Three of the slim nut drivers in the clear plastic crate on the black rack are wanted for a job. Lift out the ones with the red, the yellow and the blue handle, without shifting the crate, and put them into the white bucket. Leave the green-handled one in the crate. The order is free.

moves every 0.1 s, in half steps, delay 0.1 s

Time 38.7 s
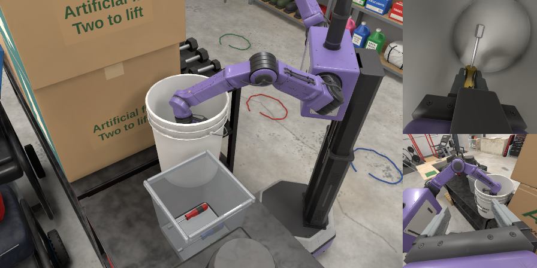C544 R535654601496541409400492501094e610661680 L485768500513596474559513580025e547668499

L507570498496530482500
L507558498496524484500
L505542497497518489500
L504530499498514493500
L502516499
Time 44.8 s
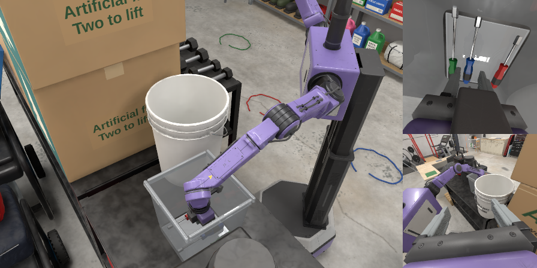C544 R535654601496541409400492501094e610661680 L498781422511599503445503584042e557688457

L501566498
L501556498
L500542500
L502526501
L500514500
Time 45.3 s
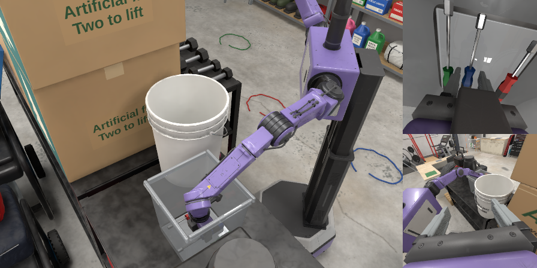C544 R535654601496541409400492501094e610661680 L498792421511599504445503583042e555697458

hold
hold
hold
L500500500500500500460
L500498500500500500460
L500498500500500500462
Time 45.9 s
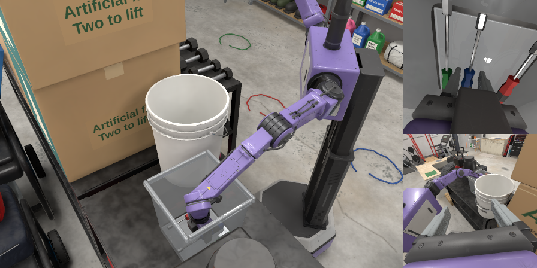C544 R535654601496541409400492501094e610661680 L498794421511599504445503583038e554698459

hold
hold
L502488501
L501474502
L501456502
L501440502
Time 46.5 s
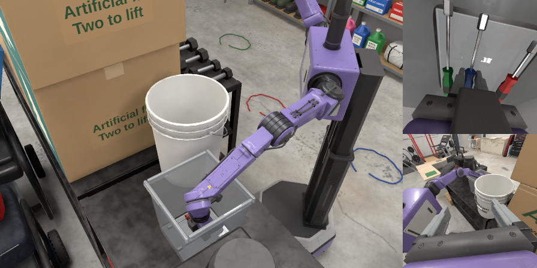C544 R535654601496541409400492501094e610661680 L498792421510599503445503583025e555697458

L503430503
L501430502
L501450502
hold
hold
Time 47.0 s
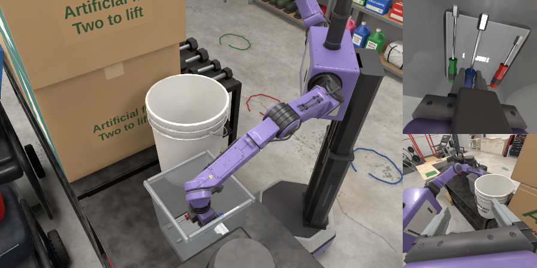C544 R535654601496541409400492501094e610661680 L499780422510599503445503583025e558688457

hold
L500498500
hold
L499488504500502500500
L495470509499508502500
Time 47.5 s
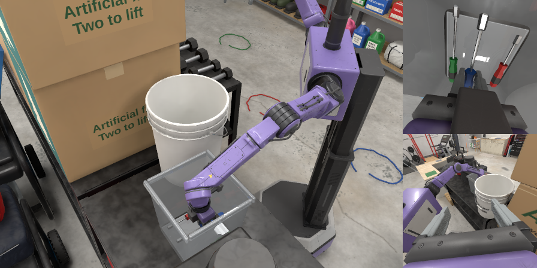C544 R535654601496541409400492501094e610661680 L499779422511599504445503583025e558687457

L490444516499514502500
L486420521499518504500
L482398528498522506500e528438503
L476382535497526510500
L473374540494530513500
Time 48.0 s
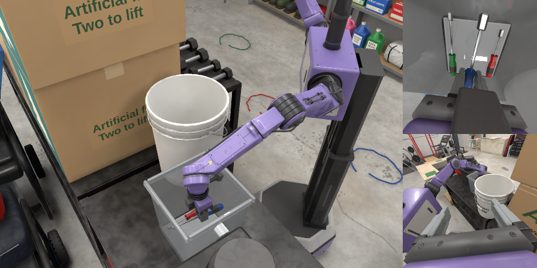C544 R535654601496541409400492501094e610661680 L496765426508600502454502589025e560679458

L470372544493530517500
L467370547491530518500
L464372548488528522500
L459374551487528524500
L455376552487526525500
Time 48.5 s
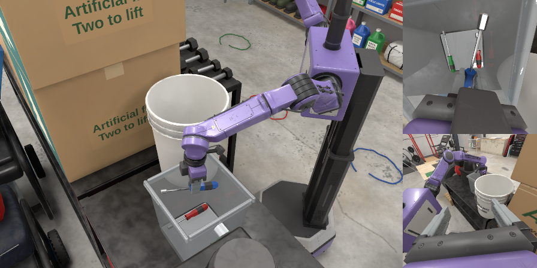C544 R535654601496541409400492501094e610661680 L489739435494600495474503596025e568663462

L448380554486526527500e531452525
L443382557484524527500e524460527
L440386562484524527500
L437388566484524527500
L437390572486522527500
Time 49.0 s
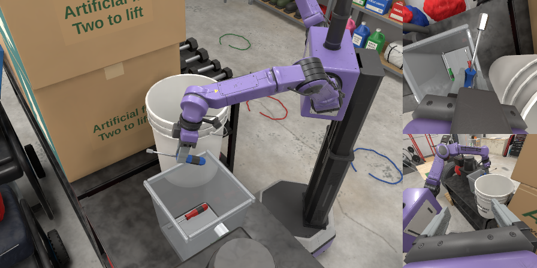C544 R535654601496541409400492501094e610661680 L479717445476596488489510599025e574653468

L439394579487522525500
L445400589488522522500
L451406597489522518500
L463420608491520512500
L476438620492520506500
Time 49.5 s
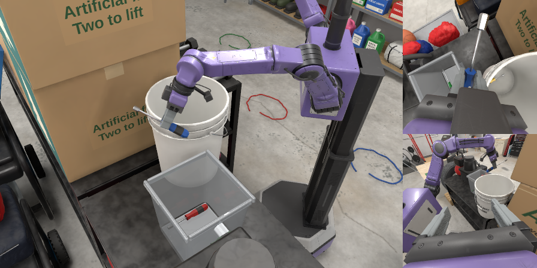C544 R535654601496541409400492501094e610661680 L466693464457589484504519598025e574647477

L497470626495518497500
L518508625497516489500e499484541
L538548614499512481500
L553578597499508475500
L561596581500506471500
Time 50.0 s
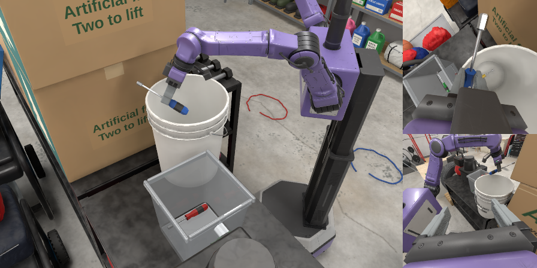C544 R535654601496541409400492501094e610661680 L466691487458590486515522596025e573644487

L567608566500504471500
L564616555502500469500
L558622547502498469500
L545628539500496469500e460522518
L534634534500494469500e445534520
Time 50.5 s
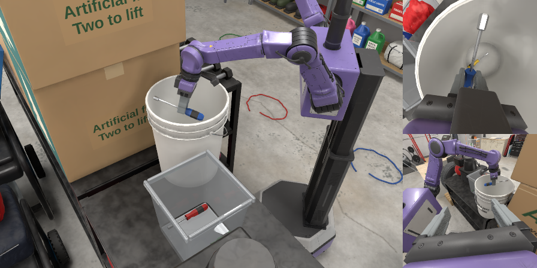C544 R535654601496541409400492501094e610661680 L479713501477596487521518596025e572643492

L523636531500492471500e436546522
L517636527501490471500
L515636523500490475500
L514636518502488478500
L512638518501488480500
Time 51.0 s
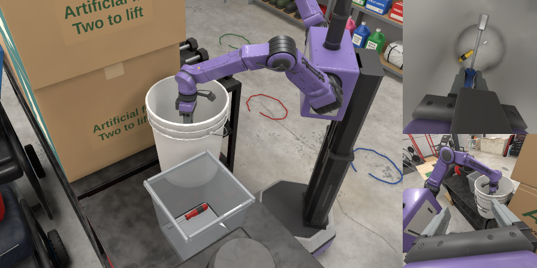C544 R535654601496541409400492501094e610661680 L484744508501599486518514597025e559652497

L512638516501488480500
L512634516501490482500
L511624513500492484500
L509608513502492486500
L508590510501492490500
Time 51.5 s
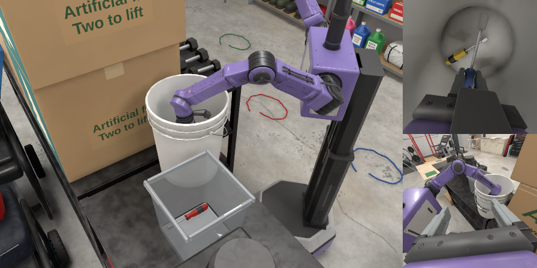C544 R535654601496541409400492501094e610661680 L487772511516598487513511599025e546668502

L506570508500494492500
L505552505502496494500
L503534503501498496500
hold
L502506501500500500517
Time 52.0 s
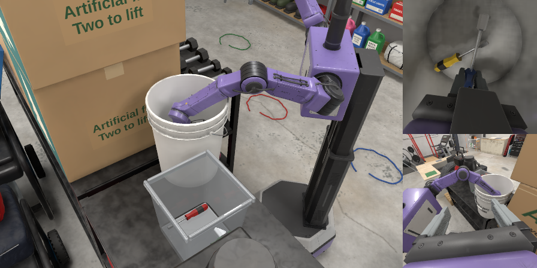C544 R535654601496541409400492501094e610661680 L488785512522597488510510599025e541680504

hold
hold
L500500500
hold
hold
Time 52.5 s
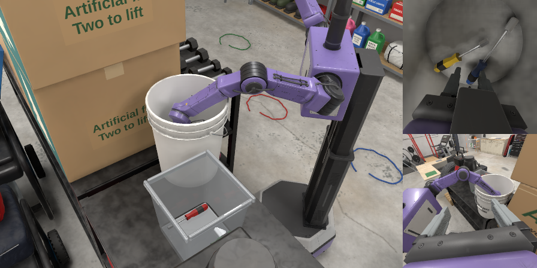C544 R535654601496541409400492501094e610661680 L488785512521597488510510599042e541680504

L494480498499498504496
L490456497499496510500e514464487
L483428493500492516500
L479406492500490523500
L474386489501490527500
L470372488500488531500
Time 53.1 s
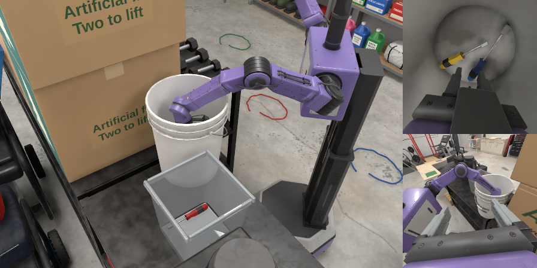C544 R535654601496541409400492501094e610661680 L485775512514598489505511599038e544672502

L468366487499488533500
L467362485499488533500
L467362483501488533500
L466362480501488533500
L464362478502488532500
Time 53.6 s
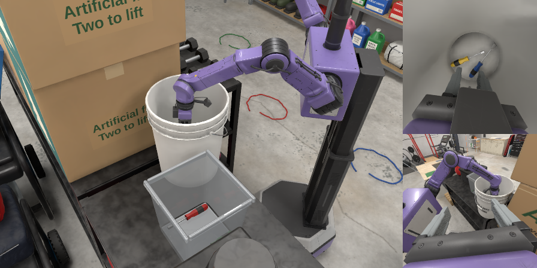C544 R535654601496541409400492501094e610661680 L479748509492599489495510599038e556655500

L464362474502488532500e553454487
L461364469502486532500e550462484
L458366462502486532500
L457370451500486531500
L455376438500486531500
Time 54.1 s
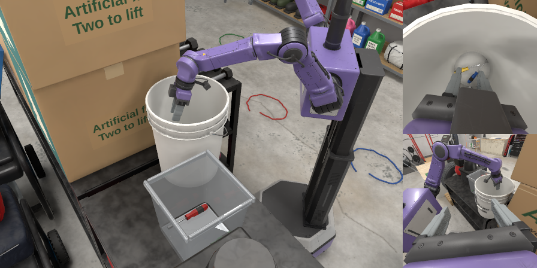C544 R535654601496541409400492501094e610661680 L471720503470595489483506598038e567645498

L453392419499486529500
L454410403500484525500
L459438383501484521500
L464466370499484518500
L477494363500486516500
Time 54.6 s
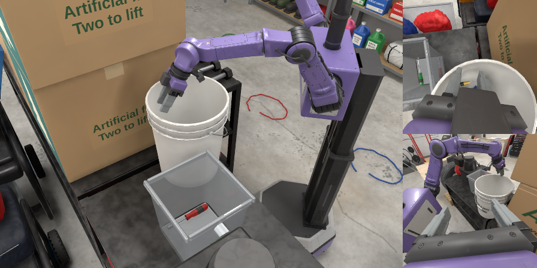C544 R535654601496541409400492501094e610661680 L462698486454587485472502596038e571644493

L490516361501486513500e500518440
L504534362502486509500e503520436
L513548367503486505500e505522437
L523560376504486501500e506524439
L530570382505488497500
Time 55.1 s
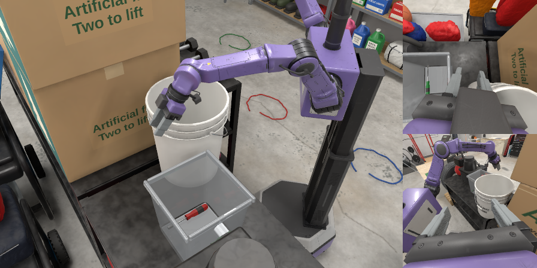C544 R535654601496541409400492501094e610661680 L459701458449584481463498593038e570648481

L539582393508488494500
L545592402511490490500
L549604418516492488500
L549612432519494482500
L546624452522494479500
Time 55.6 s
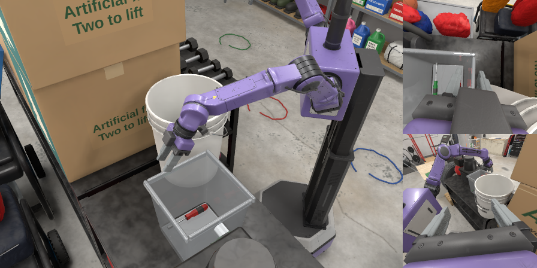C544 R535654601496541409400492501094e610661680 L467718436454587483455494589038e571654468

L541632472523496475500
L538636490526498472500
L534640503529498470500
L535640518529498469500
L534636526529498470500
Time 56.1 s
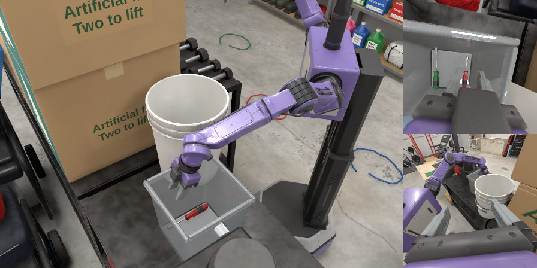C544 R535654601496541409400492501094e610661680 L475742430469595496452488587038e567667460

L535626532528500472500
L534614534525500476500
L531594531520500480500
L528576528515500483500
L521556522511498489500
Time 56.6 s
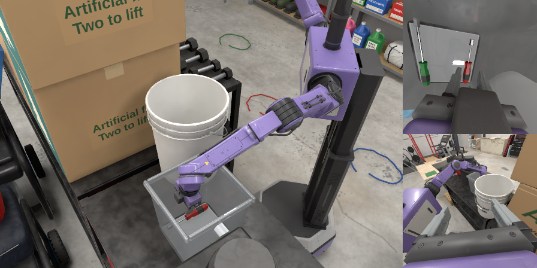C544 R535654601496541409400492501094e610661680 L482771436490598516447481583038e559683458

L516540519508498492500
L510522511
hold
hold
hold
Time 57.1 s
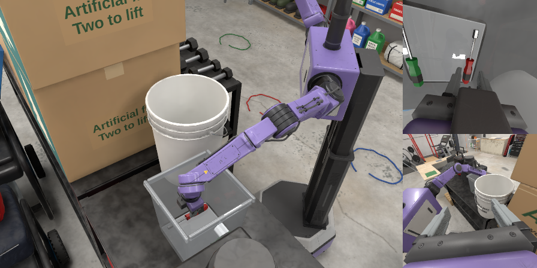C544 R535654601496541409400492501094e610661680 L485779439495598522446479581038e557688458

hold
L499524504
L496546507
L495564511
L492564512
L495556511
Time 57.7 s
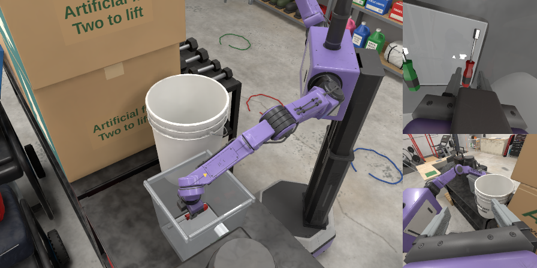C544 R535654601496541409400492501094e610661680 L485785440496598522446479581038e555692459

L495542509
L498526506
L499514504
hold
hold
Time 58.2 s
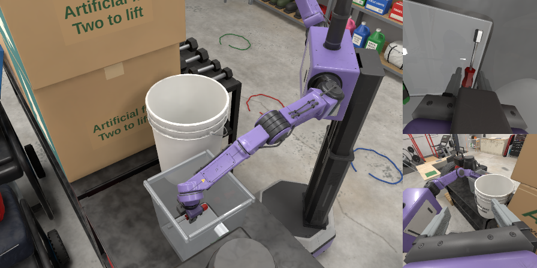C544 R535654601496541409400492501094e610661680 L484793442495598522446479581038e553698461

hold
L498502499500500500462
hold
L500500500
hold
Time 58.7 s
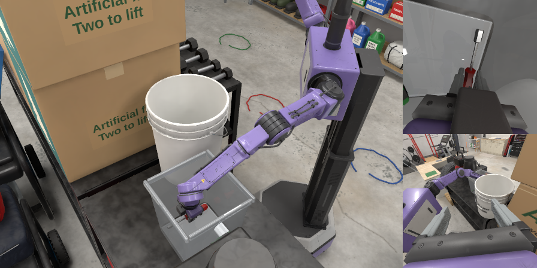C544 R535654601496541409400492501094e610661680 L484794442495598522446479581028e553698461

L500498500
L501488496
L504470493
L507450489
L507434489
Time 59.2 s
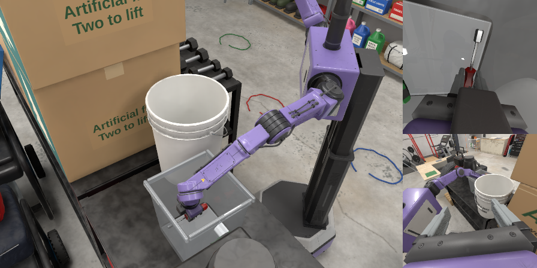C544 R535654601496541409400492501094e610661680 L484792441495598522446479581025e553696460

L508426488e523458483
L507438489e521468485
L504462493
hold
hold
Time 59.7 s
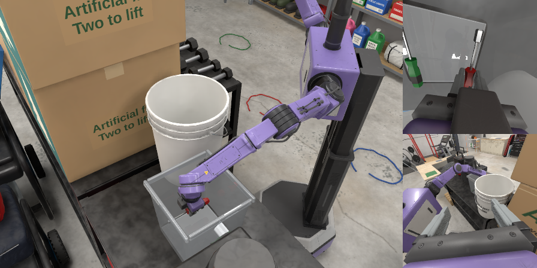C544 R535654601496541409400492501094e610661680 L486780439495598522446479581025e557689457

L500498500
hold
hold
hold
L499478496500502500500
L498456493498506499500
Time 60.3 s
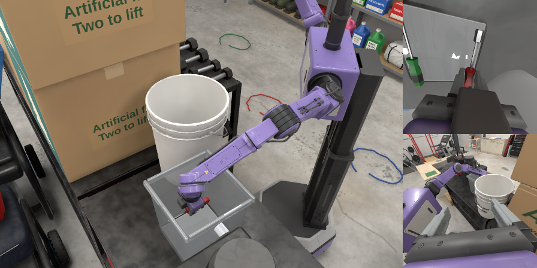C544 R535654601496541409400492501094e610661680 L486779439495598522446479581025e557688457

L496426491496508501500
L496404491493510502500
L496382493490510506500
L495370495485512510500
L496362499479514515500
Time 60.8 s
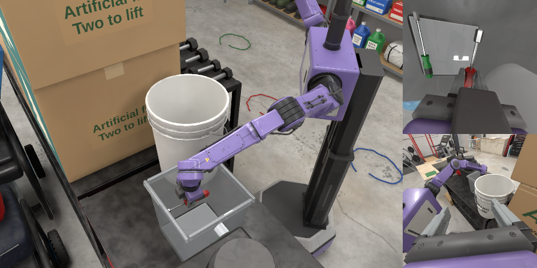C544 R535654601496541409400492501094e610661680 L484762437494598518451482585025e560681457

L493358502476514520500
L487358511475514524500
L481360518472514526500e552420522
L470364527472514526500e544428530
L462366535472514526500e532438536
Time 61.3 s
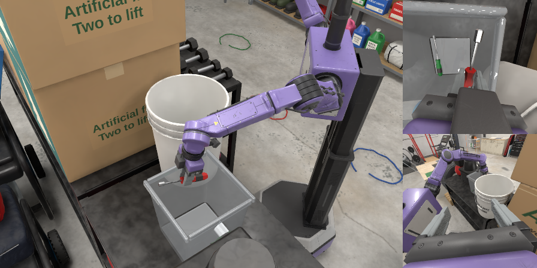C544 R535654601496541409400492501094e610661680 L482736438481598504461489592025e571662460

L453372545475516524500
L449376552475516522500
L446382562478516521500
L448384571479518517500
L453392583482520514500
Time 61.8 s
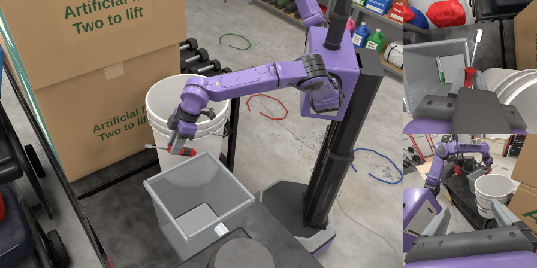C544 R535654601496541409400492501094e610661680 L473709447464593489472501596025e575651469

L459398592485520510500
L469414606488522507500
L481430617489524501500
L497466626489524495500
L513504628491524487500e501484544
